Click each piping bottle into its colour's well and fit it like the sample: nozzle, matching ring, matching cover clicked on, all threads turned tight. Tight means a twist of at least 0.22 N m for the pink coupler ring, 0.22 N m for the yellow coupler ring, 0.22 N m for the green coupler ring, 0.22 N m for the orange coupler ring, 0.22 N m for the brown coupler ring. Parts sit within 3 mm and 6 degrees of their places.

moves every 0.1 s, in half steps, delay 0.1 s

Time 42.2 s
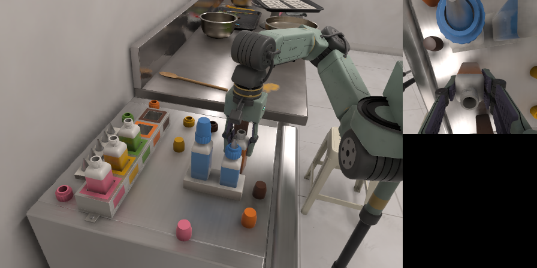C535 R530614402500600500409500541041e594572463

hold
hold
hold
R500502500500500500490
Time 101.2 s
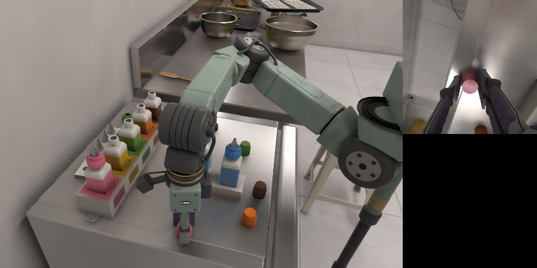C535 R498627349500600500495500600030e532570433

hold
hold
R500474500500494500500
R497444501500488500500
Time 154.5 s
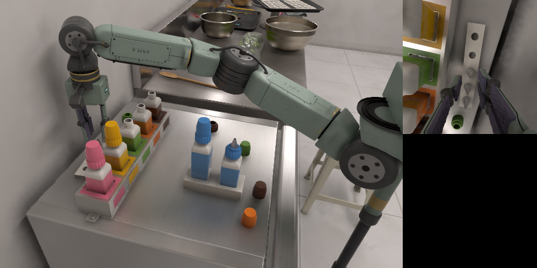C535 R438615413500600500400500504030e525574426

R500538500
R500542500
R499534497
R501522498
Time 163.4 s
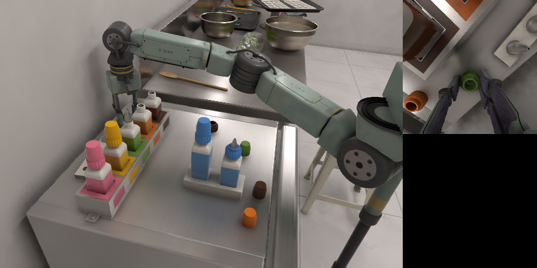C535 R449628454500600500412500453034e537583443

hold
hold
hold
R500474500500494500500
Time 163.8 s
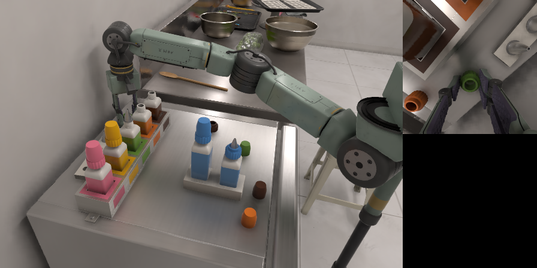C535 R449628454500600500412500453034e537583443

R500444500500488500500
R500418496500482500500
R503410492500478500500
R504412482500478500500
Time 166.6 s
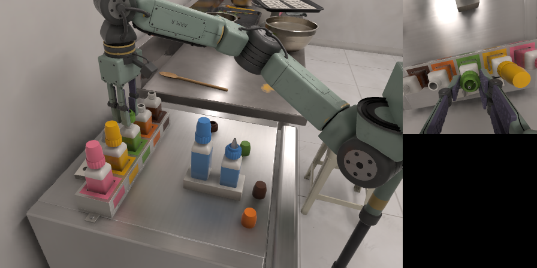C535 R461596407500600500454500411034e540566439

R499514502
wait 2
R499508502
R499502502
hold
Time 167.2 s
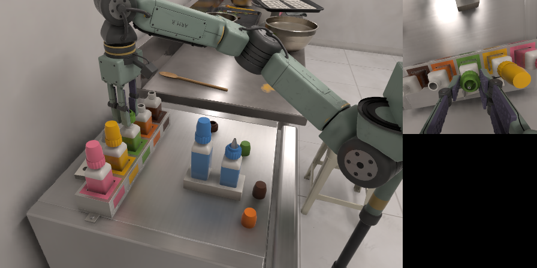C535 R461596407500600500454500411034e539566439

hold
R499508502
R499514502
hold
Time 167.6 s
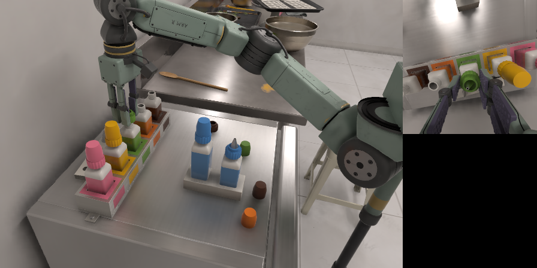C535 R461596407500600500454500411034e540567439

hold
R499508502
R500502504
hold
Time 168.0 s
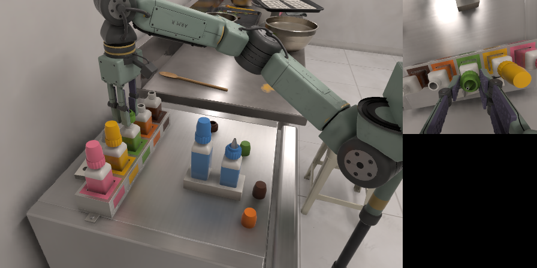C535 R461596407500600500454500411034e540567439

R499502502
R500506500
R500510500
R500512500
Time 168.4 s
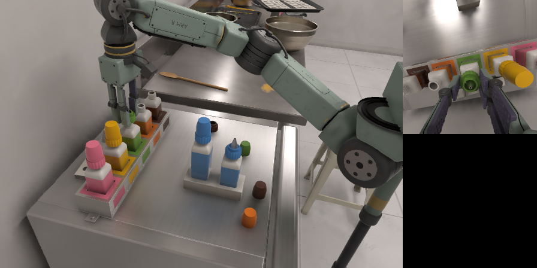C535 R461597407500600500454500411034e540567439

hold
hold
R501506498
R501502498
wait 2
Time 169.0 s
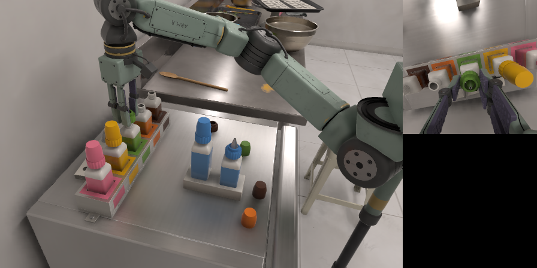C535 R461597407500600500454500411034e540567439

R500506500
R500508500
R500506500
hold
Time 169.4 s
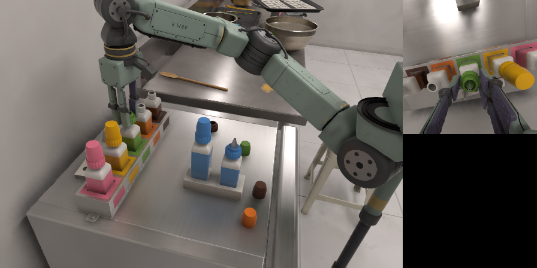C535 R461597407500600500454500411034e540567439

hold
R499506502500542500500
R499506502500586500500
R499506502500606500500
R499504502500604500500
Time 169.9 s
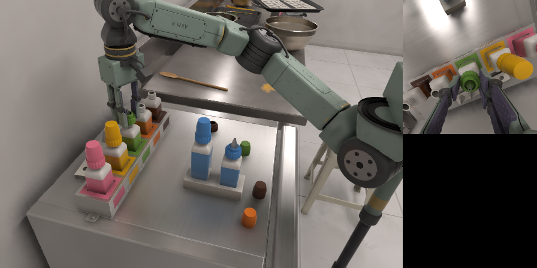C535 R461597407500600500422500437034e541565439

R499504502500604500500
R499504502500608500500
R501504503500608500500
R501504503500606500500
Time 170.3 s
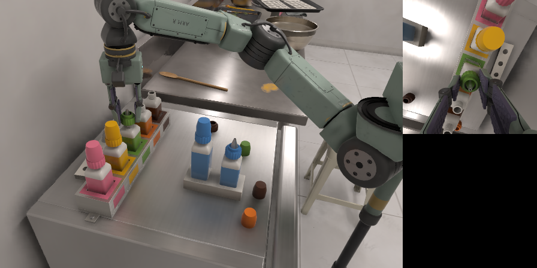C535 R461597407500600500400500510034e542561438

R501504503500608500500
R501504503500606500500
R501504503501606498500
R501504503501604498500e501498498
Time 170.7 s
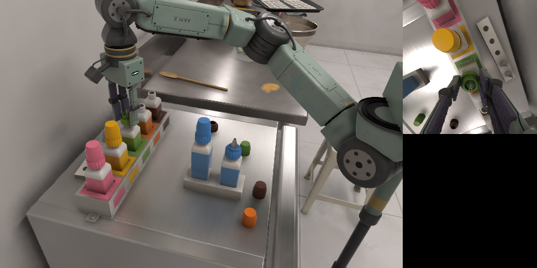C535 R461598407500600499436500577034e544557437

R501504503500608500500
R501504503500608500500e499504502
R501502503501606498500e496508502
R501502503501606498500
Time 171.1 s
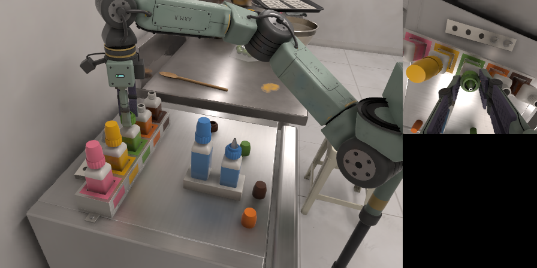C535 R461598407499600500510500599034e544558437

R501502503500606500500e499502502
R501502503500606500500
R501502503500608500500e501496498
R502502501500604500500e498508503
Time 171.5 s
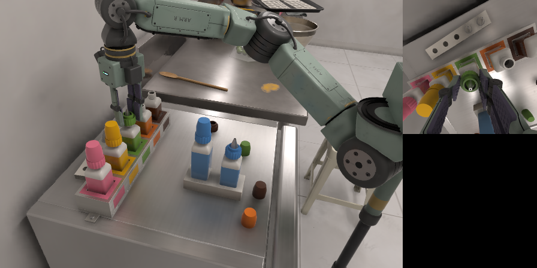C535 R461598407499600500577500563034e544557437

R502502501500608500500
R502502501500606500500e500500500
R502502501500606500500e501504503
R502502501500598500500
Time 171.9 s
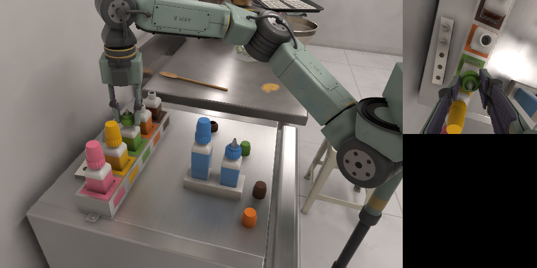C535 R461598407500600500599500489034e544558437

R502500501500562500500
hold
hold
hold
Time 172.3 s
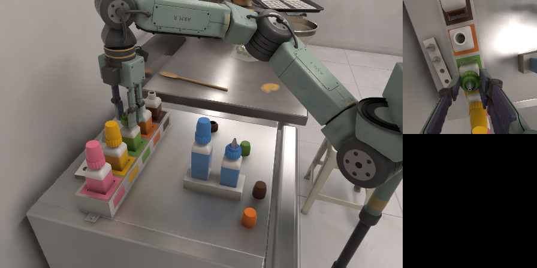C535 R461598407500600500589500454034e544556437

R502502501500494500510
R502504501500482500500
R502504501500446500500
R500500500500410500500
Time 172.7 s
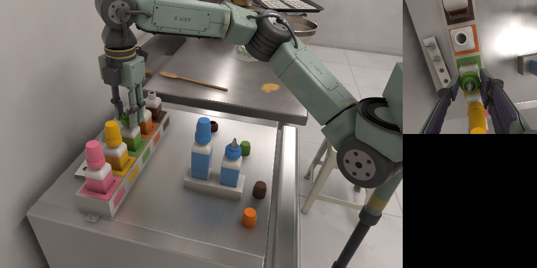C535 R461598407500600500593500464043e544558437

R498500499500396500500
R498500499500392500500
R500500500500390500500
R500500500500388500500
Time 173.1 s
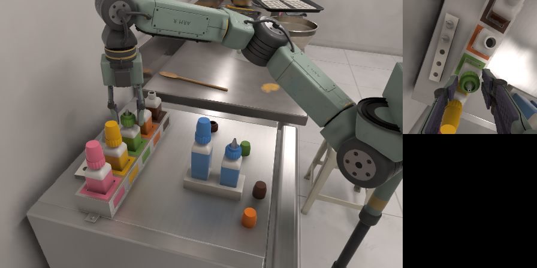C535 R461598407500600500592500540044e542562439

R500500500500390500500
R500500500500392500500
R500500500500390500500e489524503
R500500500500392500500
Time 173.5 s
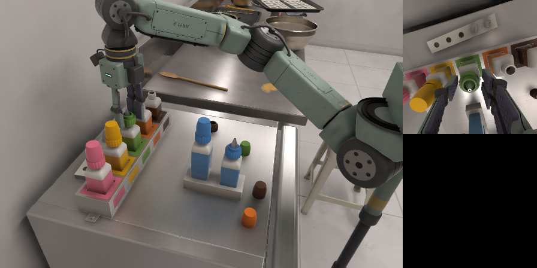C535 R461598407500600500532500595044e540567439

R500500500500390500500e497504501
R500500500500388500500e501492498
R500500500500392500500
R500500500500392500500
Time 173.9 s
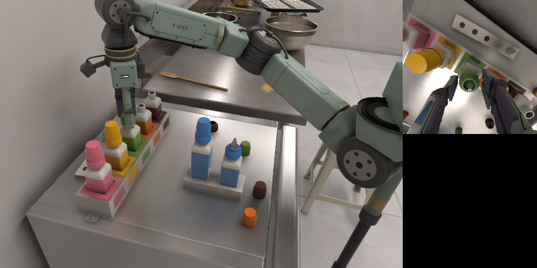C535 R461598407500600500452500588044e540567439

R500500500500390500500e503494499
R500500500500390500500
R500500500500392500500
R500502500500390500500e497506501
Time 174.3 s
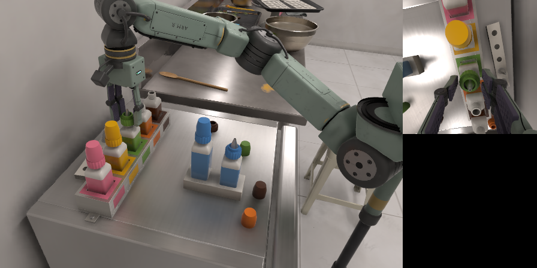C535 R461598407500600500403500524044e540568439

R500500500500390500500e506488499
R500498500500392500500
R500498500500392500500
R500502500500390500500e502500501
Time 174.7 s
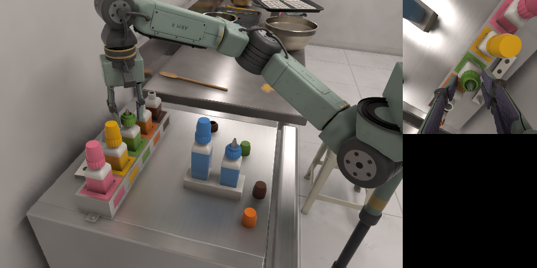C535 R461598407500600500417500445044e539568439

R500502500500390500500e506490499
R500500500500392500500
R500500500500390500500
R500500500500400500483
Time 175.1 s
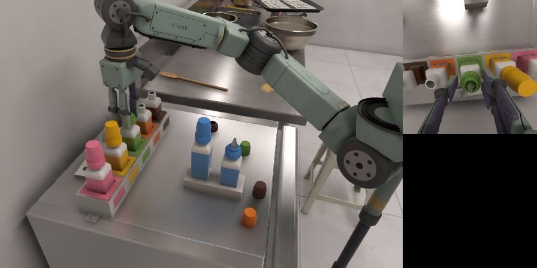C535 R461598407500600500485500401044e539568439

R500500500500444500500
R500500500500500500500
R500500500500554500500
R499500502500592500500
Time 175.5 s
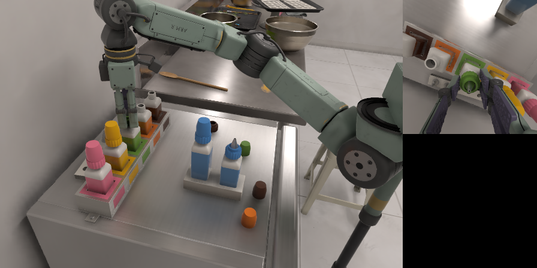C535 R461598407500600500510500401035e539569439

R500500500500606500500
R500500500500608500500
R499500502500608500490
R501498503500610500500
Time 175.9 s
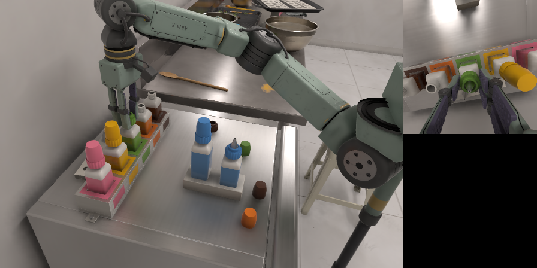C535 R461598407500600500436500423034e541565439

R501498503500610500500
R501498503500612500500
R501498503500610500500
R501498503501610498500
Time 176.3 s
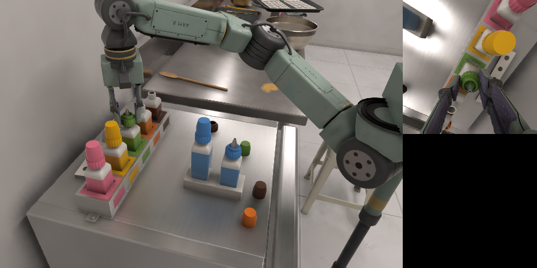C535 R461599407500600499400500494034e543562438

R501498503501610498500
R501498503500608500500
R501498503501610498500e502490497
R501498503501612498500
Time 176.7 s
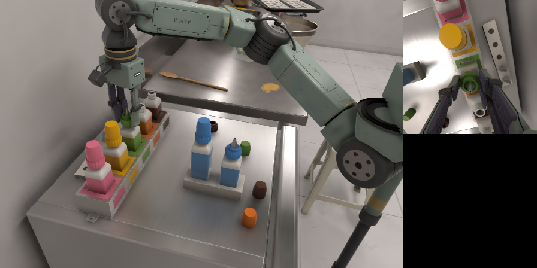C535 R461599407500600499427500569034e544558437

R501498503500612500500e497502501
R501496503500608500500
R501496503500608500500e499496497
R501496503500610500500e497504501
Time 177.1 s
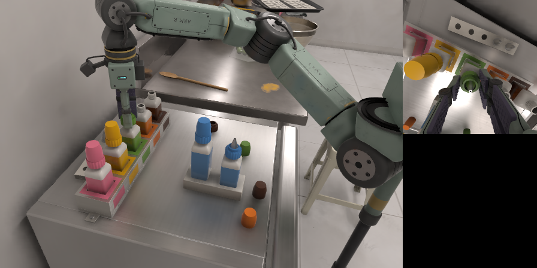C535 R461599407500600500501500600034e544557437

R501496503500612500500
R502496501500608500500e500498500
R502496501500608500500e497504501
R502496501500612500500
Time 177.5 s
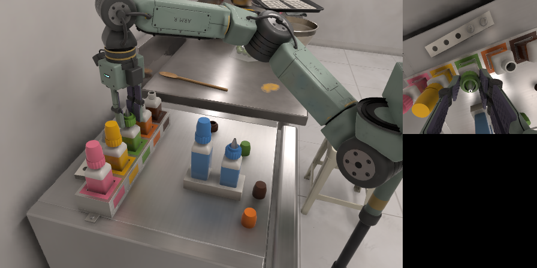C535 R461599407500600500574500567034e544558437

R502496501500610500500e498502499
R502496501500610500500
R502496501500610500500e502500501
R502494501500602500500e498506503
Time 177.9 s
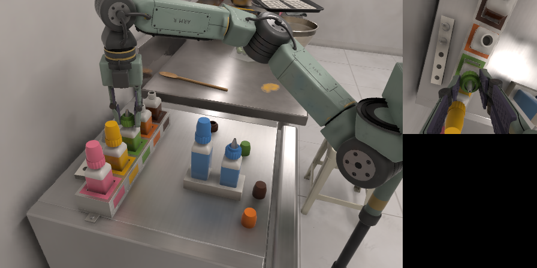C535 R461599407500600500600500491034e544557437

R502494501500564500500
R502494501500524500500
hold
hold
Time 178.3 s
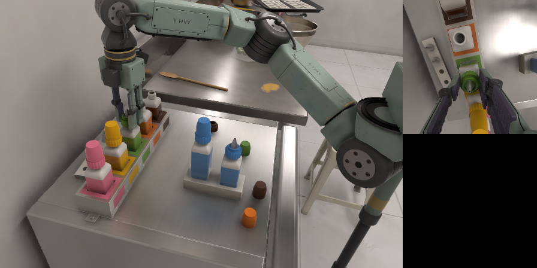C535 R461599407500600500588500453034e544558437

R502496501500492500510
R502500501500480500500
R502500501500446500500
R498502499500410500500
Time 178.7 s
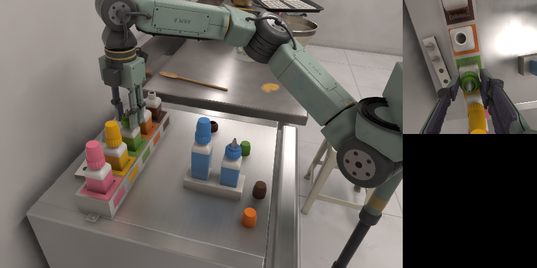C535 R461599407500600500593500464043e544559438

R498502499500394500500
R500502500500392500500
R500500500500392500500
R500500500500390500500
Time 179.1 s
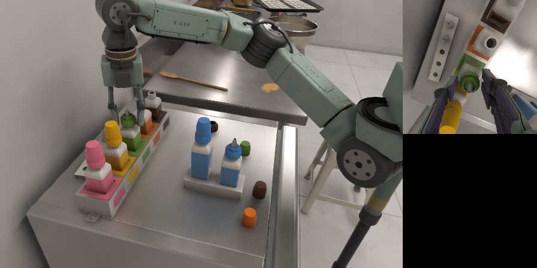C535 R461599407500600500591500541044e542563439

R500500500500392500500
R500500500500390500500
R500500500500392500500
R500502500500392500500
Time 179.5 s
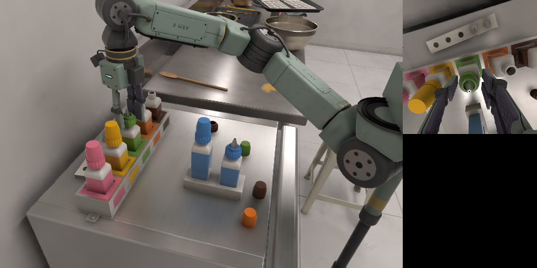C535 R461599407500600500532500595044e540567440

R500502500500390500500e498500499
R500500500500390500500
R500498500500388500500
R501500498500388500500e500500500
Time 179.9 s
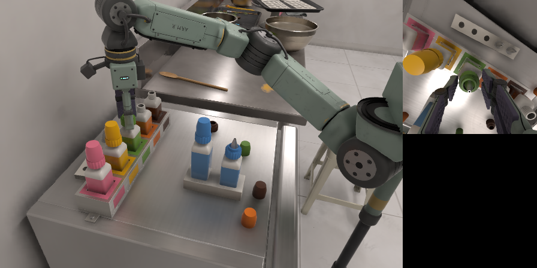C535 R461599407500600500452500588044e540569440

R500500500500390500500e504488498
R500498500502392501500
R500500500500390500500
R500502500500390500500e500498500
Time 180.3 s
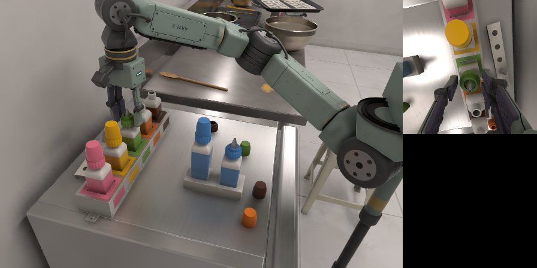C535 R461599407500600500403500524044e540569440

R500500500500390500500
R500498500500390500500e498502499
R500500500500390500500
R500500500500390500500e506488499
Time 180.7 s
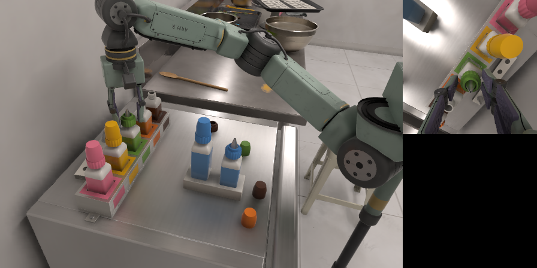C535 R461599407500600500417500444044e540569440

R500500500500392500500
R500500500500390500500
R500502500500390500500
R500500500500398500483
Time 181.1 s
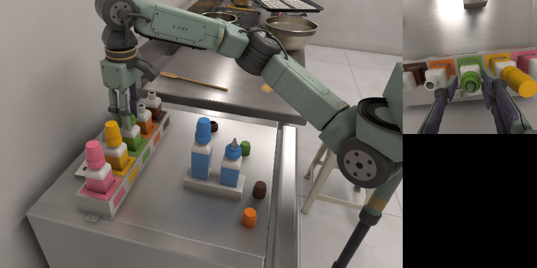C535 R461599407500600500484500401044e539569440

R500500500500444500500
R500500500500498500500
R500500500500552500500
R499500502500590500500
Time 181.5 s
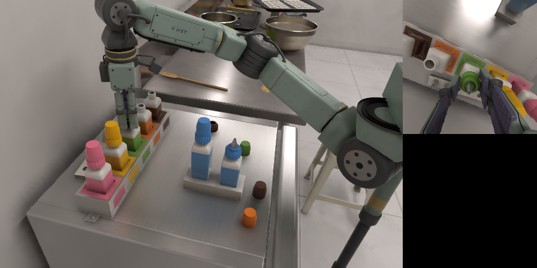C535 R461599407500600500511500401034e539570440

R499500502500608500500
R499500502500610500500
R499500502500612500490
R499498502500612500500
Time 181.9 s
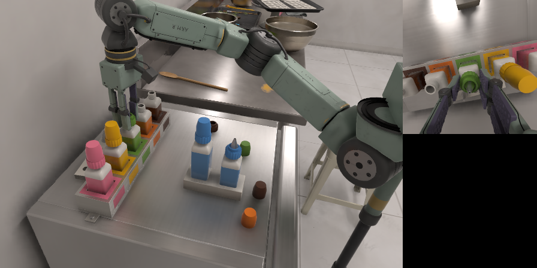C535 R461599407500600500436500423034e541566439

R499498502500608500500
R501498503500612500500
R501498503500612500500
R501498503500612500500
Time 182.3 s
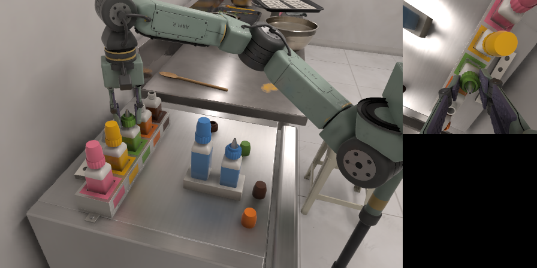C535 R461599407500600500400500493034e542562439

R501498503500610500500
R501498503500612500500e511470490
R501498503500610500500e506482494
R501498503500610500500e501496498
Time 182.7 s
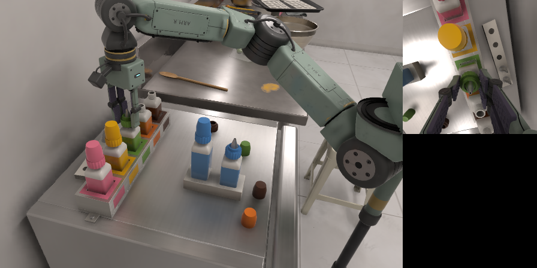C535 R461599407500600500428500569034e544558437

R502498504500610500500
R502496504500612500500e502498501
R503496502500608500500
R502496501500608500500e499504502
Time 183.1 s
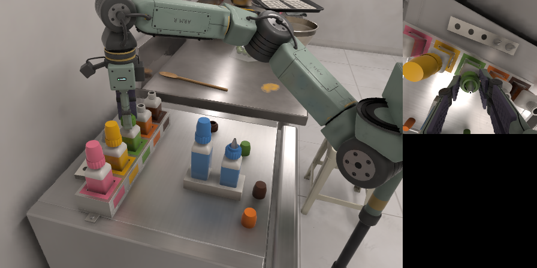C535 R461599407500600500501500600034e544557437

R502496501500610500500e496508502
R502496501500612500500
R502496501500612500500e502500501
R502496501500610500500
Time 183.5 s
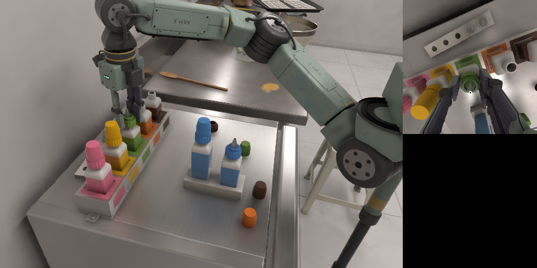C535 R461600407500600500574500567034e544558437

R502496501500610500500e500502500
R502496501500610500500e499506502
R502496501500608500500
R502494501500604500500
